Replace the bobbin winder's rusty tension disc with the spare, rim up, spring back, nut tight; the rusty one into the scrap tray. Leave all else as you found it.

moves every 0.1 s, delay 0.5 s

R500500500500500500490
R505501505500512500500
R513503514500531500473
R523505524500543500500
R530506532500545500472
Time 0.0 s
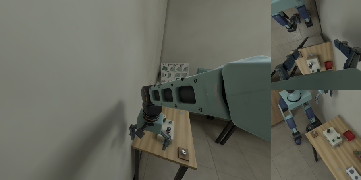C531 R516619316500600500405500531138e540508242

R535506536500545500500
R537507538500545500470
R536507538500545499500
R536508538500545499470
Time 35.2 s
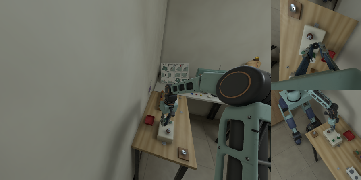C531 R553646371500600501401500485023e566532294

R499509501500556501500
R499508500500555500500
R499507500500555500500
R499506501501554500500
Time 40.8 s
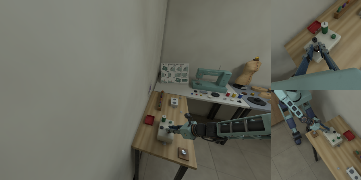C531 R562651361455568557578500562018e599534268

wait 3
R500496500
R500491500
R500485500
R500481500
R500480500
R501482501
R508490510
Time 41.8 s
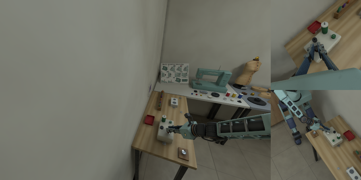C531 R562651361455568557578500562015e598533268

R515500519
R518514524
R517525523
R512529515
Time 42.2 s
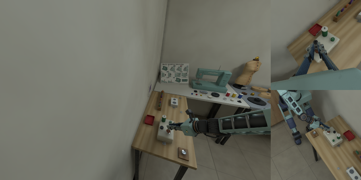C531 R562643361455569557579500562014e591527266

R506526507500501499500
R502518502
R500511500
R500506499
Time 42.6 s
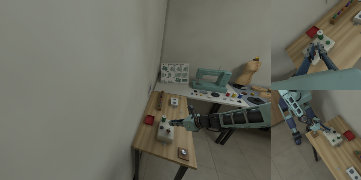C531 R567643368454568557578500562014e592529270

R500504499
hold
hold
R500501500500500500517
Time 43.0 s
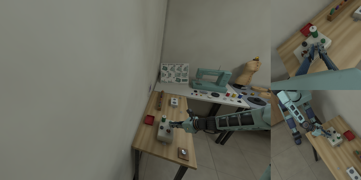C531 R570654372455569557579500562014e599538276

hold
hold
hold
hold
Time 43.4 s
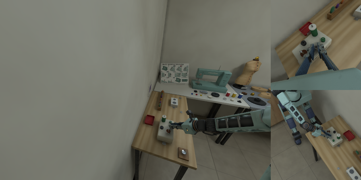C531 R570656372455569557579500562014e600540276

hold
R499495500
R499489500
R499480499
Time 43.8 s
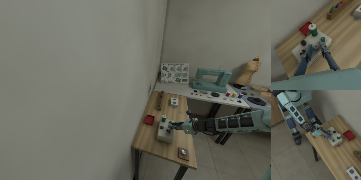C531 R570656372455569557579500562032e600540276

R498474497500500500505
R493472490
R487475483500500500510
R483492478e494487483
R482510478e509501488
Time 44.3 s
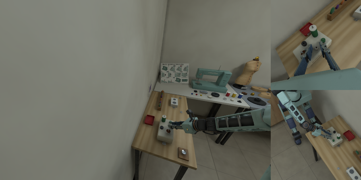C531 R570653372455569557579500562032e599538276

R488521485
R494523492
R498519498
R500514500
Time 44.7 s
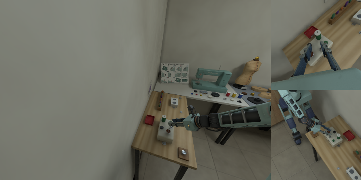C531 R567642368456569558579499561042e591528270

R500508500
R500505500
R500503500
hold
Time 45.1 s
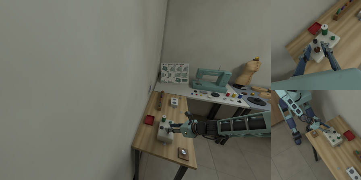C531 R562649361456569558579499562043e597532267

R500500500
hold
R500500500500500500480
hold
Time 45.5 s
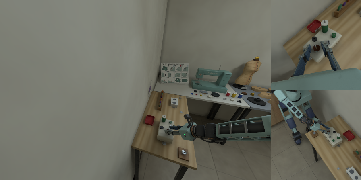C531 R562653361455569557579500562043e601536268

hold
hold
hold
hold
R500500500500500500493
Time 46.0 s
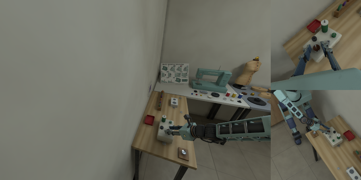C531 R562654361455569557579500562043e601536268

R500500500500500500504
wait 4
R500495500
R500490500
R500485500
R500482500
R500480500
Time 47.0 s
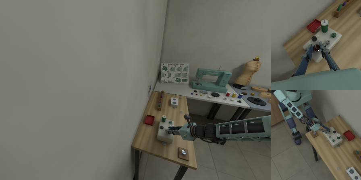C531 R562654361455569557579500562029e601536268

R499479502499500500500
R493478511496499498500
R486479522494497495500
R478485533492497493500
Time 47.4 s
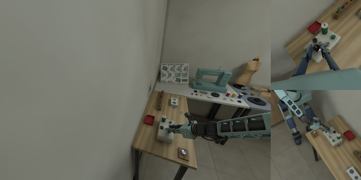C531 R562649361455569557579500562029e597532267

R474492540492498492500
R472497543493499493500
R471500543493499493500
R471504542493498493500
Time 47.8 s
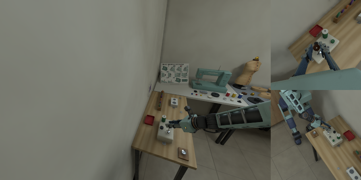C531 R559639364456572554578500563029e586525267

R471509542492498492500
R476521536492498492500
R480533529492498491500
R487543519492498492500
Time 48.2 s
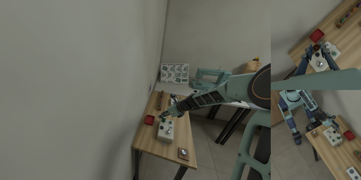C531 R548636381462582543575500566029e570523281

R492546510492498493500
R498538503495498495500
R499527500497499496500
R500514500
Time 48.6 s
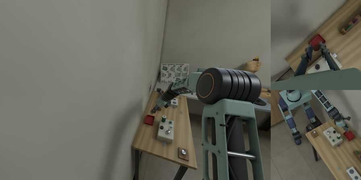C531 R537643398471591531573500569029e556533299

hold
R500500500
hold
hold
